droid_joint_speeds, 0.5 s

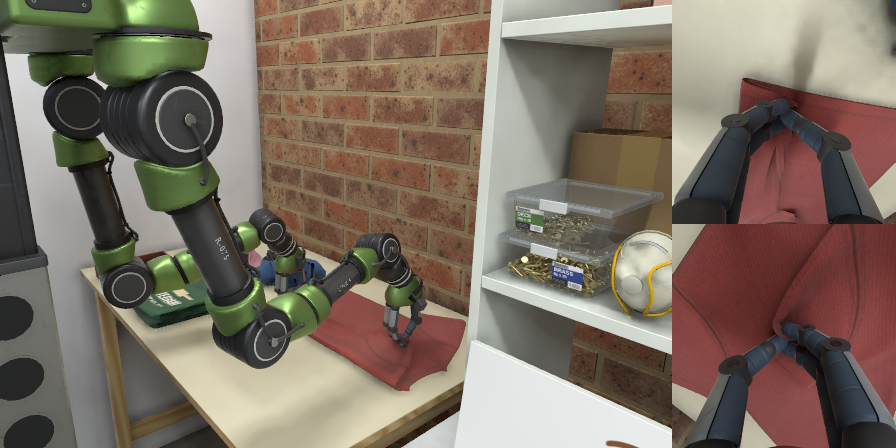R joints -8 14 92 -14 -68 -159, 613 -170 23, 0 0 -100, -98 22 0, 0, tips 0 -4 146, 12 6 147, -12 3 147. L joints -10 2 108 -10 -70 -164, 532 161 24, 0 0 -100, 100 10 0, 0, tips 0 5 145, 12 -4 148, -12 -4 147. Torso joints 603. Base. Camera -162 -878 587, 61 75 -27, 77 -63 0

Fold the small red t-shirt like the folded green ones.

[-0.01, -0.09, 0.31, 0.03, -0.21, -0.07, 1.00, 0.000, 0.000, 0.000, 0.000, 0.000, 0.000, 0.000, 0.000, 0.000, -0.01, -0.02, 0.09, 0.00, -0.07, -0.01, 1.00, 0.000, 0.000, 0.000, 0.000, 0.000, 0.000, 0.000, 0.000, 0.000, 0.000, 0.000, 0.000, 0.000]
